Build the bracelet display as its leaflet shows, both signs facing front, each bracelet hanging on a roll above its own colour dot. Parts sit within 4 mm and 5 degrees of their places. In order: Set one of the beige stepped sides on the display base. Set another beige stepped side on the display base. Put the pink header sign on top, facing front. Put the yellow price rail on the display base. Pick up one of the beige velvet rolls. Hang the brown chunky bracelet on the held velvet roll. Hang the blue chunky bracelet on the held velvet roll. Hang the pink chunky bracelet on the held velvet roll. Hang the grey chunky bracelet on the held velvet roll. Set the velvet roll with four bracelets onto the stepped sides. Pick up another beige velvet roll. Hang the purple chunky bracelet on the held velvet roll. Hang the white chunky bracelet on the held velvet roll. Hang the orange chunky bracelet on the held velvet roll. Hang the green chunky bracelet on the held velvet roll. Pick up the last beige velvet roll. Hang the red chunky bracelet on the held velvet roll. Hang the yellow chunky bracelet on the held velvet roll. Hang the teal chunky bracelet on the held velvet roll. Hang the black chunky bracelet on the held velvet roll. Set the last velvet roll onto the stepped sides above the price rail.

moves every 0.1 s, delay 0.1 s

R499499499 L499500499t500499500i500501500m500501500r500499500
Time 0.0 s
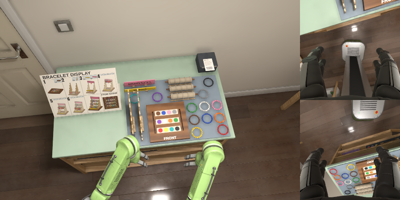C565 R568813307500600500401500517126t518426647i518574647m482574647r482426647e542778240 L483813313500600500599500483126t518574647i518426647m482426647r482574647e445778252

L495500502500499500500t500494500i500506500m500506500r500494500
L488501507501496501500t500488500i500512500m500512500r500488500
R500500499 L475503515501492502500t500489500i500512500m500512500r500488500
L461505524502488503500t500491500i500511500m500511500r500489500
L450507529502484503500t500494500i500511500m500511500r500489500
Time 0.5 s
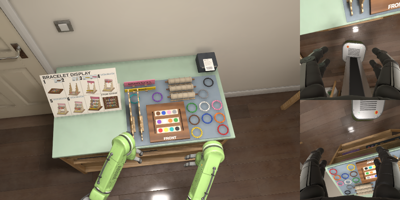C565 R568813307500600500401500517126t518426647i518574647m482574647r482426647e542778240 L476814318498600501600502491108t518562647i518439647m482439647r482562647e445778252

L445508532503482503500t500495500i500511500m500511500r500489500
R499499499 L443508532503481503500t500495500i500511500m500511500r500489500
L442507530503480503500t500493500i500511500m500511500r500489500
L444507526503481502500t500492500i500511500m500511500r500489500
L449507522503483502500t500491500i500512500m500512500r500488500
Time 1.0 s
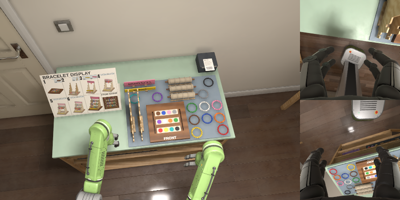C565 R568813307500600500401500517126t518426647i518574647m482574647r482426647e542778240 L446818335493600503597506526082t518552647i518455647m482455647r482546647e442781260

L454506518502484501500t500491500i500512500m500512500r500488500
L457505514502485501500t500491500i500512500m500512500r500488500
L453505512502484500500t500492500i500512500m500512500r500488500
L445506510502481500500t500490500i500513500m500513500r500488500
L439506506502479499500t500488500i500513500m500513500r500487500
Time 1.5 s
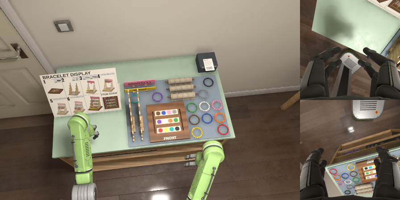C565 R568813307500600500401500517126t518426647i518574647m482574647r482426647e542778240 L418822344493600503582504557048t518537647i518474647m482474647r482526647e435784270

L435505500502478499500t500488500i500506500m500506500r500494500
L435503492501478498500t500487500i500505500m500505500r500494500
L437501484501479498500t500490499i500502499m500502499r500498499
L439498477500481498500t500493498i500514496m500514496r500486496
L442494471500483498500t500497500i500501500m500501500r500499500
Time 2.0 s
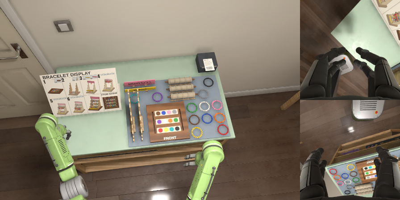C565 R568813307500600500401500517126t518426647i518574647m482574647r482426647e542778240 L387824341496600502558501582023t518521647i518482647m482482647r482518647e425785274

L445489466500485498500t500496499i500505498m500505498r500495498
L448483464499487499500t500488496i500513494m500513494r500487494
L453480468499490499500t500499500i500499500m500499500r500501500
L461480473499492499500i500493503m500493503r500507503
L472483481499494500500m500490504r500510504
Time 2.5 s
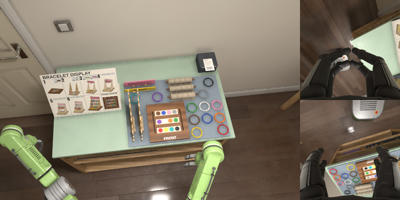C565 R568813307500600500401500517126t518426647i518574647m482574647r482426647e542778240 L359817324500600501536499593006t518513645i518492643m482491644r482509644e413779272

L482488488t500502501i500494502
L491493493500499500500
L498496497500499500500
hold
hold
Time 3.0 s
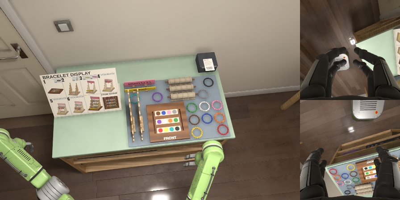C565 R568813307500600500401500517126t518426647i518574647m482574647r482426647e542778240 L352813320500600500532500595018t518517646i518483647m482483647r482517647e407774272

hold
hold
hold
L502499498
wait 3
B501501499
B506507495
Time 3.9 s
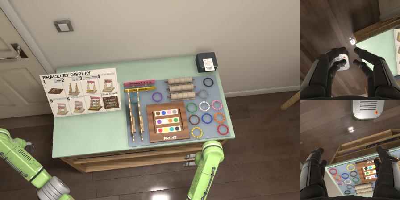C565 R568813307500600500401500517126t518426647i518574647m482574647r482426647e542778240 L352813319500600500532500595018t518517646i518483647m482483647r482517647e408774271

B514519487
B523531479
B531539473
B536544470
B536545469
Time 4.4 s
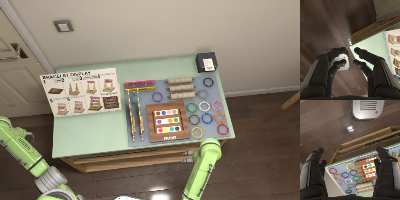C565 R562813314500600500403500523126t518426647i518574647m482574647r482426647e530778251 L348812340500600501538500592018t518517646i518483647m482483647r482517647e399774293

B533542471
B527534476
B519524483
B509512491
hold
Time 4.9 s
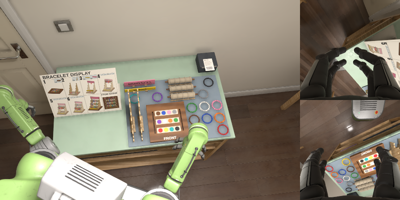C565 R555813326500600499405500531126t518426647i518574647m482574647r482426647e520778262 L344814371500600499546500589018t518517646i518483647m482483647r482517647e392774313

hold
hold
hold
hold
hold
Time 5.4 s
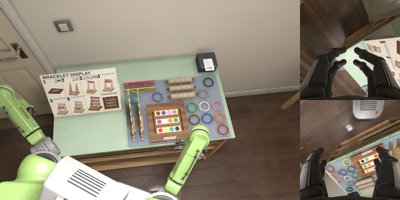C565 R556813324500600500405500532126t518426647i518574647m482574647r482426647e520778262 L345812370500600500546500589018t518517646i518483647m482483647r482517647e392774314

hold
hold
hold
hold
R501501499 L501500499
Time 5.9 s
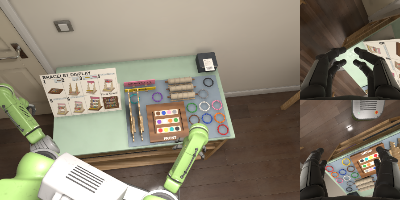C565 R555813325500600500405500532126t518426647i518574647m482574647r482426647e520778263 L344813371500600500546500589018t518517646i518483647m482483647r482517647e392774314

R500505500e500505501 L500505500e500505501
R500512500e500512500 L500512500e500512501
R500519499e500520500 L500519499e500519500
R500525498e500525500 L501524498e500524500
R501526498e500526500 L501525498e500526500
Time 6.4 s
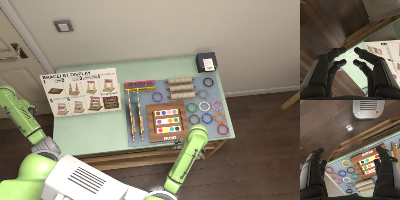C565 R555818325500600500405500532126t518426647i518574647m482574647r482426647e520783263 L344818371500600500546500589018t518517646i518483647m482483647r482517647e392779315

R501524499e500524500 L501523499e500524500
R501522499e500522501 L500521499e500522500
R500521499e500522500 L500521499e500522500
R500521499e500522500 L500521499e500522500
R500521499e500522500 L501520499e500521500
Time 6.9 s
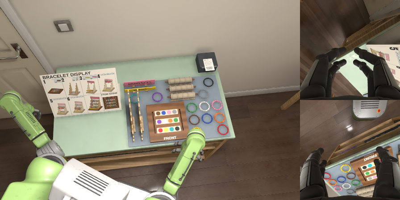C565 R555832325500600500405500532126t518426647i518574647m482574647r482426647e520798263 L344832371500600500546500589018t518517646i518483647m482483647r482517647e392794314

R501519499e500520500 L501518498e500520500
R501514499e501515501 L501513498e499517501
Re501508501 Le499509501
hold
L500499499
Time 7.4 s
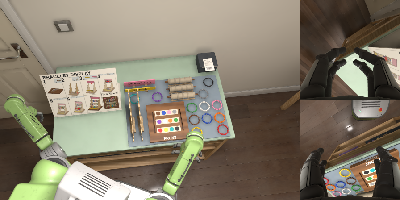C565 R555839325500600500405500532126t518426647i518574647m482574647r482426647e520805263 L344839371500600500546500589018t518517646i518483647m482483647r482517647e392801315

hold
hold
R504498504500497496500t500502500i500498500m500498500r500502500
R509495510499494491500t500508500i500492500m500492500r500508500
R514492517496489484500t500512500i500488500m500488500r500512500
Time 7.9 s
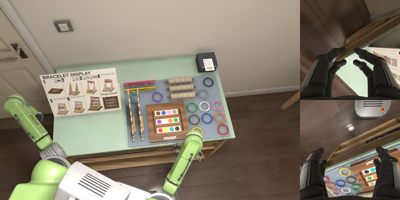C565 R557838327506600499404506528125t518429647i518571647m482571647r482429647e520805265 L344839371500600500546500589018t518517646i518483647m482483647r482517647e391801315

R519492522494484477500t500511500i500489500m500489500r500511500
R520495521492481473500t500508499i500489499m500489499r500511499
R519500518490480472500t500506500i500489500m500489500r500511500
R517502517489479472500t500505500i500489500m500489500r500511500
R516502519489479472500t500506500i500495500m500495500r500505500
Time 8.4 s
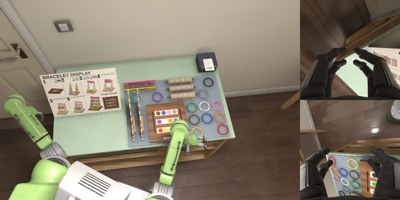C565 R567836337547588493412546496095t518443647i518554647m482554647r482446647e519807271 L344839371500600500546500589018t518517646i518483647m482483647r482517647e392801315

R515499523490478472500t500507500i500496500m500496500r500504500
R513496528491477472500i500500499m500500499r500500499e493512500
R509493535492477474500t500504501i500487500m500487500r500513500
R505491540493476475500t500499500i500498500m500498500r500502500
R500489545494475476500t500501500i500498500m500498500r500502500
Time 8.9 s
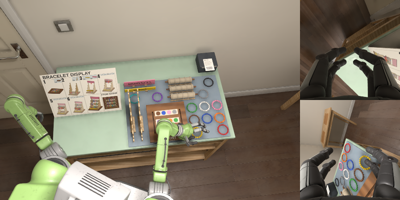C565 R575832356585552510459578453077t518450647i518543647m482543647r482457647e515815274 L344839371500600500546500589018t518517646i518483647m482483647r482517647e392801315

R494489548495475477500t500502499i500504500m500504500r500496500
R489489550495474479500
R485489550496474480500t500502500
R480490550496474482500
R476491551496474483500
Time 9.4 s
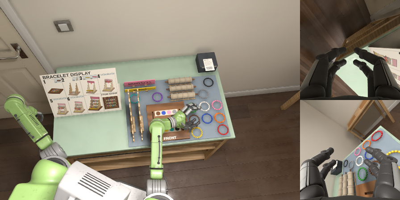C565 R569826381588523542509578439078t518452646i518547647m482547647r482453647e513818277 L344839371500600500546500589018t518517646i518483647m482483647r482517647e392801315

R473491550497474484500
R470491548498474485500
R467492545498474485500
R464493543498474486500
R462494541498474486500
